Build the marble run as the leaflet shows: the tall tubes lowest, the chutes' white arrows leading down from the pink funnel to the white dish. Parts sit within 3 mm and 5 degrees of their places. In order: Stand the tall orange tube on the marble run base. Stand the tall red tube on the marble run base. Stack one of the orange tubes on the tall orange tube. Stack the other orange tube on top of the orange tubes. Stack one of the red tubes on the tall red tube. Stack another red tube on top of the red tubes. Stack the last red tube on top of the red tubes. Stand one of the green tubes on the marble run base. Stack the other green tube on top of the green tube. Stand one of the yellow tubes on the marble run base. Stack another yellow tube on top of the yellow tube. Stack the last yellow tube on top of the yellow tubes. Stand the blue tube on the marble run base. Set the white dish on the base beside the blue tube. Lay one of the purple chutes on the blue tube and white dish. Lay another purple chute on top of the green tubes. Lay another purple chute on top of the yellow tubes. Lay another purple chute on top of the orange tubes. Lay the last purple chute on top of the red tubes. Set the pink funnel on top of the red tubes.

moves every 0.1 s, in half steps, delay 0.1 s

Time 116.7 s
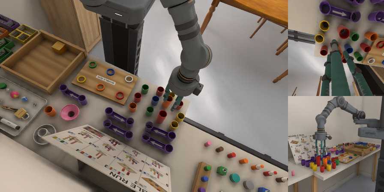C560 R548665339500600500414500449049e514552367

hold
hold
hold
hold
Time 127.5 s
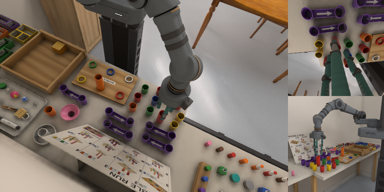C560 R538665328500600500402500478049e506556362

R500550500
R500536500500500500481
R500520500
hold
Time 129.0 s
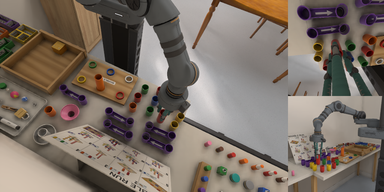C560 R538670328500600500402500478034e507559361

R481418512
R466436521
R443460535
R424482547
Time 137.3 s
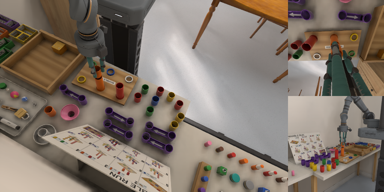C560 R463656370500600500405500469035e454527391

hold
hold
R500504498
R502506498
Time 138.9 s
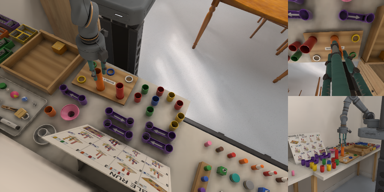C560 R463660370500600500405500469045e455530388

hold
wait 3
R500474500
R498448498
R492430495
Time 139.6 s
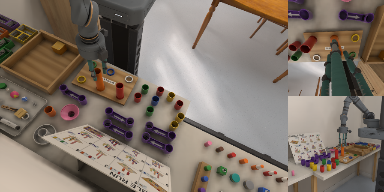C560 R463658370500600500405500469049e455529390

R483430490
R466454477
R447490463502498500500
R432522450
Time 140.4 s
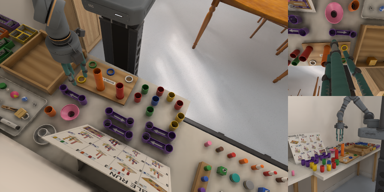C560 R442653354501600501406501467049e437530383

R419548441
R419548441498498502500
R421548443498498502500
R425550445498498502500
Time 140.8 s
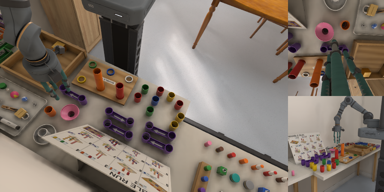C560 R424663342501600501406501465049e426542373

R432552452498498502500
R455550468
R477544484
R495524493
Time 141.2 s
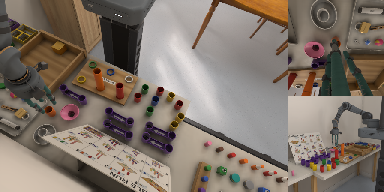C560 R412674334501600501407502464049e419553366

hold
hold
R500500500
R500506500
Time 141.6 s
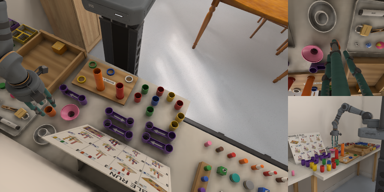C560 R411676333500600500407500464049e420554366

R502526500
R504546500e499538492
R502548500
R500536500498500500482
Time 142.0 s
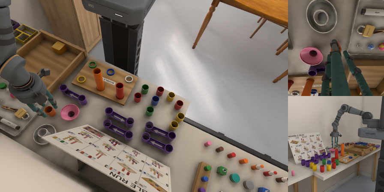C560 R412683333500600501407501464049e419560364

R500520500
R500508500
hold
hold
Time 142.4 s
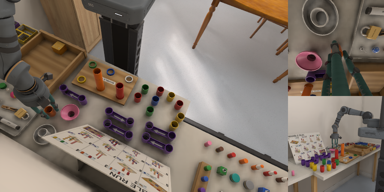C560 R412687333500600500407500464038e419563364

hold
hold
R500500500500500500494
hold
hold
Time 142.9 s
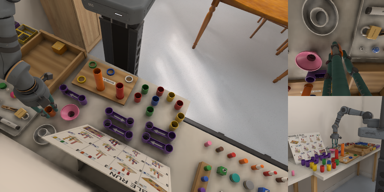C560 R412687333500600500407500464034e419563364

R500474500
R502444502
R505418507
R513404509
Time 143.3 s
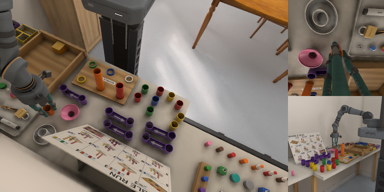C560 R412681333500600499407500464034e419557365

R528404521
R545412534
R560426547502502500500
R571436555
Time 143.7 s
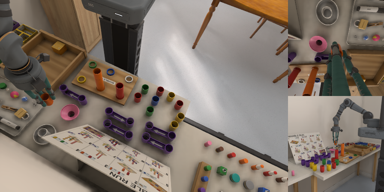C560 R417661338500600499407500464034e424540374

R579448557504502498500
R581456559504504498500
R583462560
R587466562502502498500e544466552
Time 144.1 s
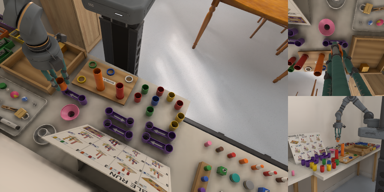C560 R434648349499600499406499466034e434527385

R587472562502502498500
R587478562
R583488556502502498500
R574500549
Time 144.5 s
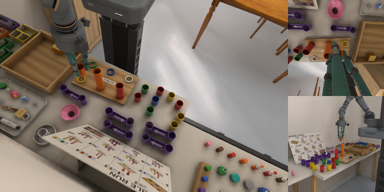C560 R454641364499600499405499467034e446519398

R549516532502502496500
R523528516
R506522503
hold
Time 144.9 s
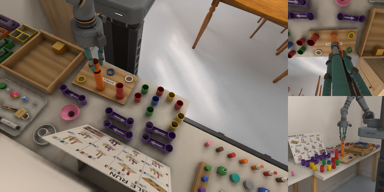C560 R463645370500600500405500468034e451520397

R502500500
hold
hold
R500502500
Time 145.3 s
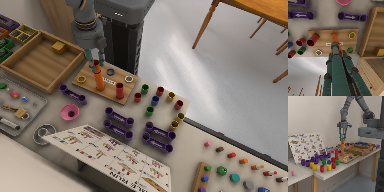C560 R463645370500600500405500469034e451520397

R502506502
R502508502
R500510500
R500512500
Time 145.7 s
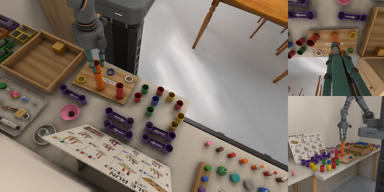C560 R464647370500600500405500468034e452521396

R500512500
R500510500
hold
hold
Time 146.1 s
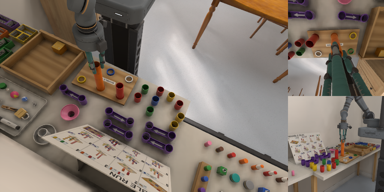C560 R464649370500600500405500469034e452522395

hold
R500500500500500500515
hold
R500498500
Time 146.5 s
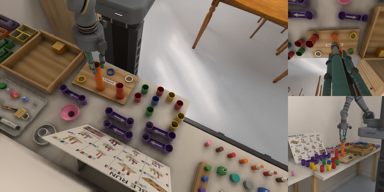C560 R464649370500600500405500469038e452522395

hold
R500500500
hold
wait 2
R500476500
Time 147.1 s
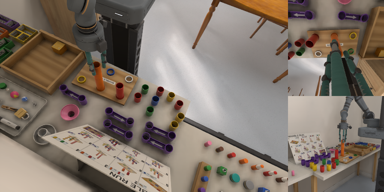C560 R464649370500600500405500469049e452522395

R502450500
R506430501
R514426501
R534452501
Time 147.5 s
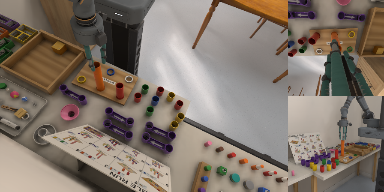C560 R464639370501600499405500468049e449517401

R554486501
R572522498
R585546495
R587560490
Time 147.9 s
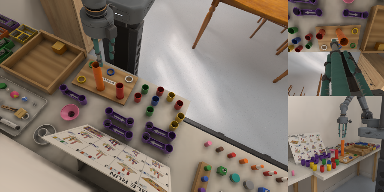C560 R475635370500600500405500469049e454516402

R584564483
R578564477500500498500e570554454
R575566470
R569570464
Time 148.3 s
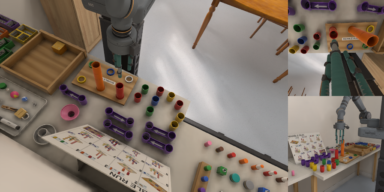C560 R495651366499600501405499469049e475529388

R568574460
R559576463
R549576468
R528566478
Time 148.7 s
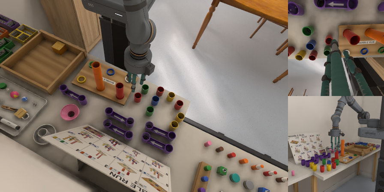C560 R507665359499600501405500468049e486540379

R509550489
R500528496
hold
hold
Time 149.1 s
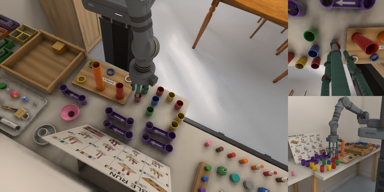C560 R511676356500600500405500469049e491550375

hold
R500524500
R500548500
R500548498
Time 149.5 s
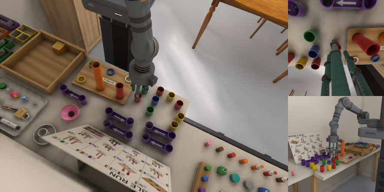C560 R511680356500600500405500469049e493554374

R500536498500500500482
R500520500
hold
hold
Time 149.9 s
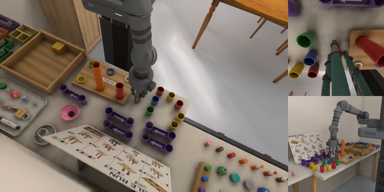C560 R511686356500600500405500469041e494558372

R500500500500500500492
hold
hold
R498472500500500500504
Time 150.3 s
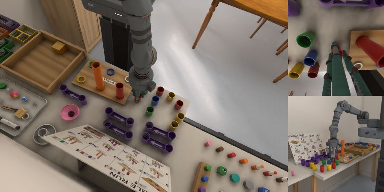C560 R511687356500600500405500469035e494558372

R498442500
R498416502500498500500
R496402504
R486396503502492502500
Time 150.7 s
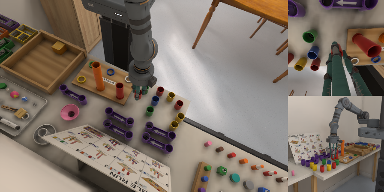C560 R511675356501600500405500468035e491549375

R470398503502484502500
R443418507502472502500
R423440511500460502500
R417472513500458502500
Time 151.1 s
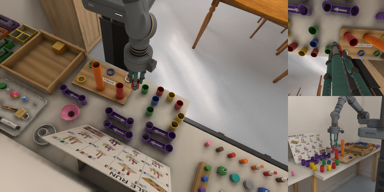C560 R504654357500600500410500456035e480532382

R425502511502462502500e451492508
R451526506502476502500
R482534500502490502500
R496524500
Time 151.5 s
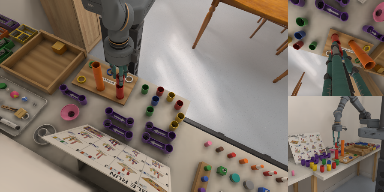C560 R489653359501600500424500435035e470529385

hold
hold
hold
hold
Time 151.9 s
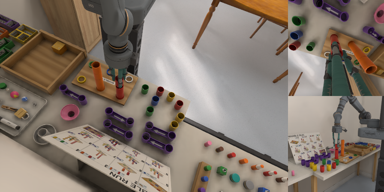C560 R488656359500600500425500433035e471531383

R502504500
R502508500
R502510500
R500510500
